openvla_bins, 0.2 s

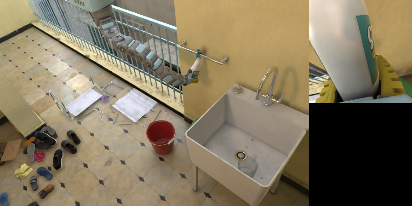R 318 -194 1984, 66 -11 75, 70 45 -55, 55. Base. Camera 2145, -15 -69 -71

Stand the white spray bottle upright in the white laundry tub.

128 128 128 128 128 128 123 128 128 128
